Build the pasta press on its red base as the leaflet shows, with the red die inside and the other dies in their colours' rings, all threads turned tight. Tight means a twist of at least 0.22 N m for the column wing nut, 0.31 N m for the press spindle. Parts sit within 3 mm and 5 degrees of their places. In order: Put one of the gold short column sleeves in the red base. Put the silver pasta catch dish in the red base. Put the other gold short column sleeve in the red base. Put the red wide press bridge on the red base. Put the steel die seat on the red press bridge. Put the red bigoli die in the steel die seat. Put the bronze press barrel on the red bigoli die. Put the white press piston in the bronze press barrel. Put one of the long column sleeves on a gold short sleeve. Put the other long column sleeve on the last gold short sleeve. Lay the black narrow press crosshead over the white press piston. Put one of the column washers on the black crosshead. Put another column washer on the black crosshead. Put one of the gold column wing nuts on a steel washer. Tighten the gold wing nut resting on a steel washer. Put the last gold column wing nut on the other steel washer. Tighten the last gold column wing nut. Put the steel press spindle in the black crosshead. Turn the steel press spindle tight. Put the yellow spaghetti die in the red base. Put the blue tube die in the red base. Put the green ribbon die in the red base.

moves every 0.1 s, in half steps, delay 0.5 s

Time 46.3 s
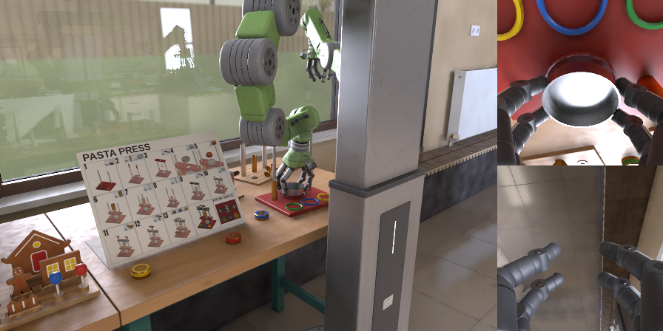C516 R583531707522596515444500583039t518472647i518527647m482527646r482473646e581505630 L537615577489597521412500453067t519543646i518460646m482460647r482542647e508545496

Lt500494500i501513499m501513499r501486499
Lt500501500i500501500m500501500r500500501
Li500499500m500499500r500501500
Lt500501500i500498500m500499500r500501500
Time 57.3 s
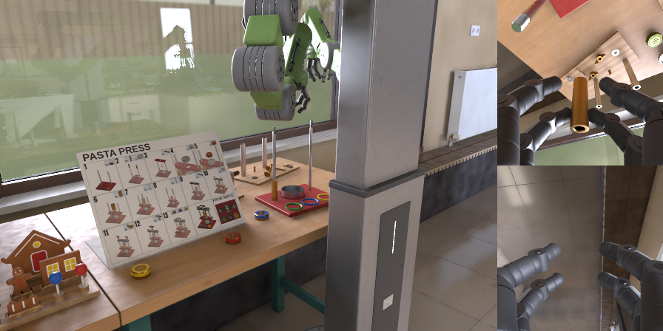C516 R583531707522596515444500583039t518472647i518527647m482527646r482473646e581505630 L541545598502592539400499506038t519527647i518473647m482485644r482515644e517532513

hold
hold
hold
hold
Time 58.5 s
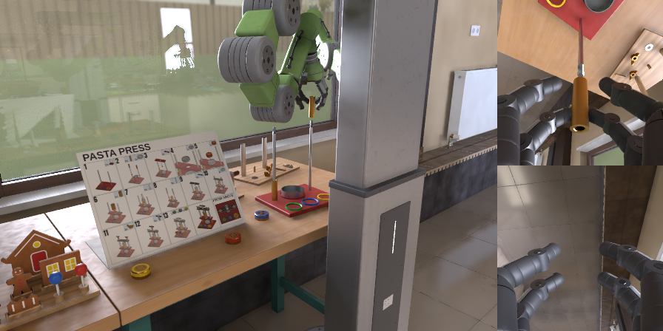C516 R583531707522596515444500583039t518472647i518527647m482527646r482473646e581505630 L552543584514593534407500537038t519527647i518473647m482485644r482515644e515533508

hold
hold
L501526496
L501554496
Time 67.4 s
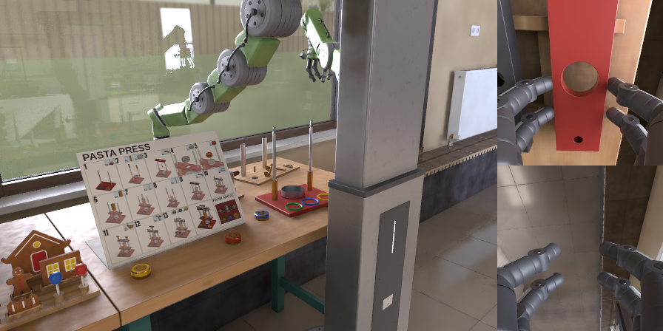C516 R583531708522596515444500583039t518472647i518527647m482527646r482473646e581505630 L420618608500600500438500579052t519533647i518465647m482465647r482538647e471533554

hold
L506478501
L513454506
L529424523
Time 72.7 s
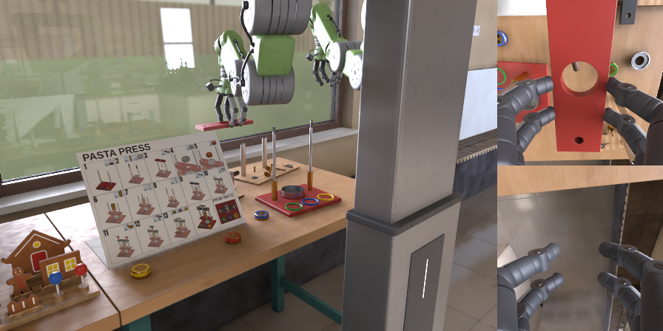C516 R582531658522596515444500583039t518472647i518527647m482527646r482473646e580505580 L491555592499600500442499582049t519532646i518467647m482467646r482532646e506513518

L612514460
L585526466e532506477
L555530475500502498500e519512485
L527522484e510510491
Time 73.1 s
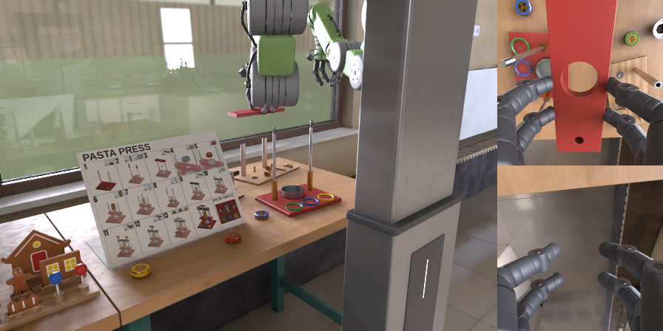C516 R582531658522596515444500583039t518472647i518527647m482527646r482473646e580505580 L519546589499600500444499583049t519532646i518467647m482467646r482532646e518507514

L510512491e504506499
hold
hold
hold
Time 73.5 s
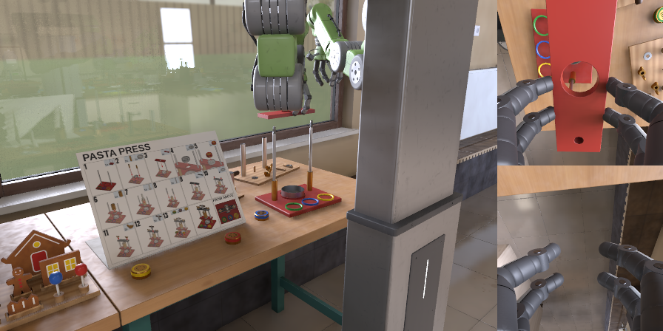C516 R582531658522596515444500583039t518472647i518527647m482527646r482473646e580505580 L540549583499600500445500583049t519532646i518467647m482467646r482532646e525509509

L499500494498502500500
L497506491
L497510493498502502500i501548476m501545480r501458482
L497512495
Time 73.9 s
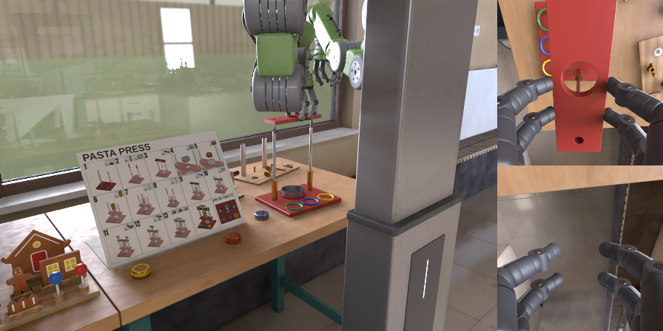C516 R582531658522596515444500583039t518472647i518527647m482527646r482473646e580505580 L542552582500600500446500584049t519532646i518467647m482467646r482532646e525510508

L499512496
L499512496
hold
Lt499466486i501547477m501545479r501458482
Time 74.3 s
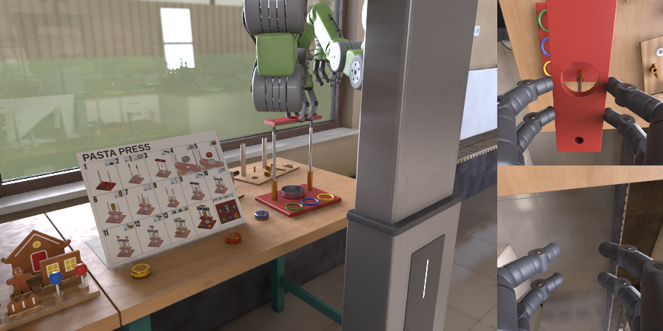C516 R582531658522596515444500583039t518472647i518527647m482527646r482473646e580505580 L542554581500600499446501584049t519532646i518467647m482467646r482532646e525510508

hold
hold
L498500498
L498500500
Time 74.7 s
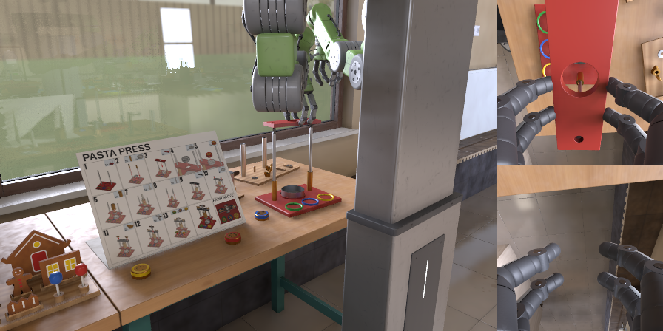C516 R582531658522596515444500583039t518472647i518527647m482527646r482473646e580505580 L541556581499600498447501585049t519532646i518467646m482467646r482532646e525512508

hold
L497498495
L497498493
L497498491
L499500492
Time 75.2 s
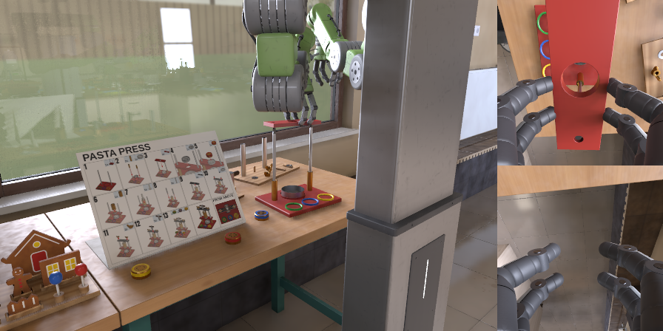C516 R582531658522596515444500583039t518472647i518527647m482527646r482473646e580505580 L541556581499600498447501585049t518532646i518467646m482467646r482532646e525512509

L501500492
L503500494
L505500497
L502498498
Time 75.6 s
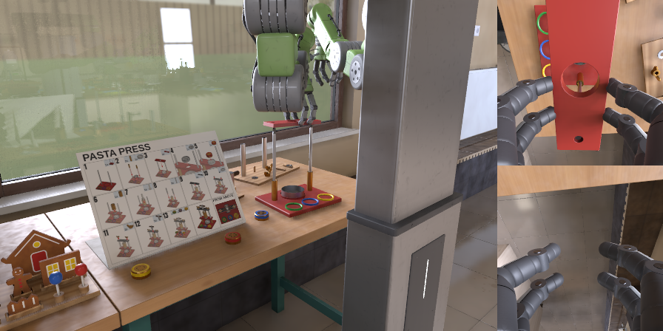C516 R582531658522596515444500583039t518472647i518527647m482527646r482473646e580505580 L541556581499600498447501585049t518532646i518467646m482467646r482532646e525512508

L500498500
L498498502
L496498499
L497498495
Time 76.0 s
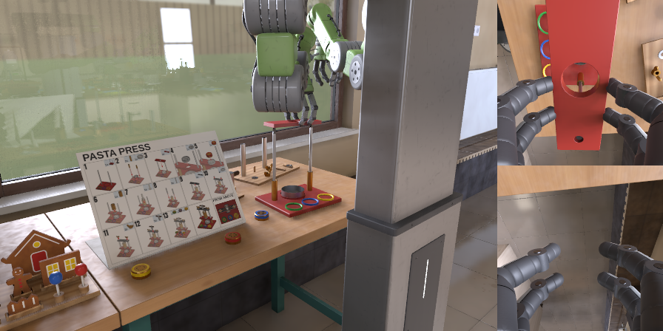C516 R582531658522596515444500583039t518472647i518527647m482527646r482473646e580505580 L542556581499600498447501584049t518532646i518467646m482467646r482532646e525512508

hold
L499498494
hold
hold
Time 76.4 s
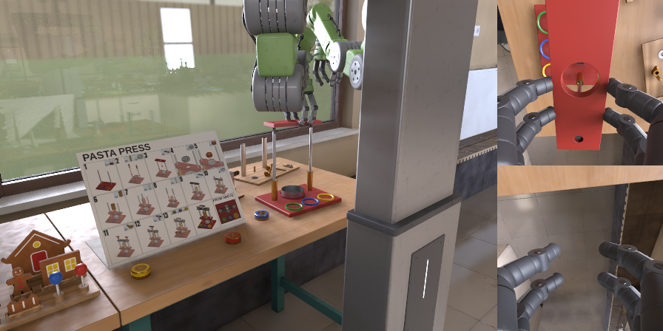C516 R582531658522596515444500583039t518472647i518527647m482527646r482473646e580505580 L542556581499600498447501585049t518532646i518467646m482467646r482532646e525511509

hold
hold
L498524498
L498548498
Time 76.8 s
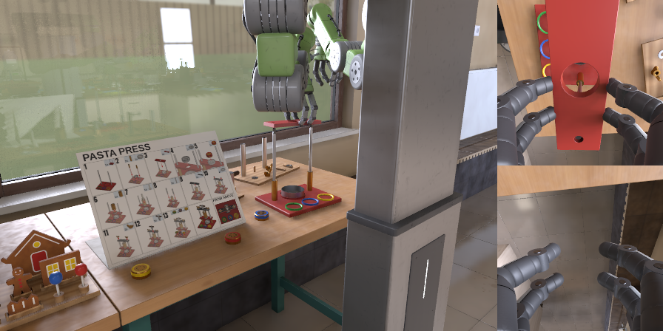C516 R582531658522596515444500583039t518472647i518527647m482527646r482473646e580505580 L542556581499600498446501584049t518532646i518467646m482467646r482532646e525512508

L499566496
L499576496
L499582496t500467487i500547479m500545480r500456481
L499586496
L498596498
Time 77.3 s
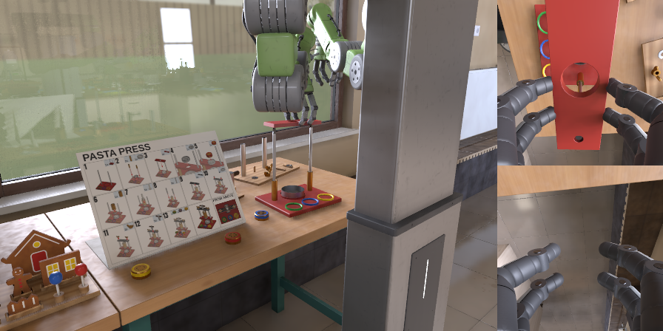C516 R582531658522596515444500583039t518472647i518527647m482527646r482473646e580505580 L542559581499600498446501584049t518532646i518467645m482467646r482532646e525514508

L498572500
L499564496
L501562496
L499572496
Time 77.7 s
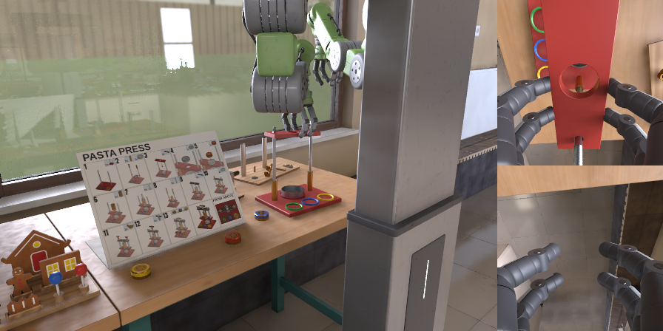C516 R582530657522596515444500583039t518472647i518527647m482527646r482473646e580505581 L542571580500600499446501584049t518532646i518467645m482467646r482532645e525522507

L499590496
L498582498
L500540500
L501510496
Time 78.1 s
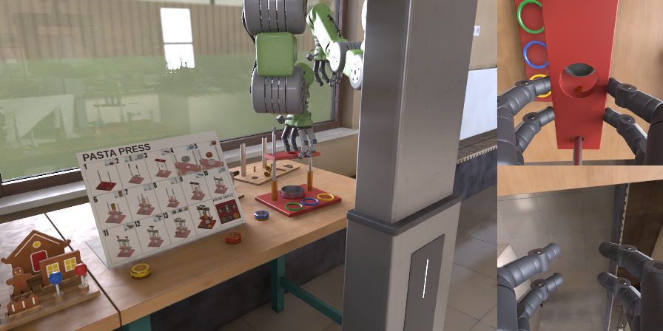C516 R582530658522596515444500583039t518472647i518527647m482527646r482473646e580505580 L542585581500600499446501584049t518531645i518466645m482466646r482531645e525528507

hold
L499500496
hold
hold
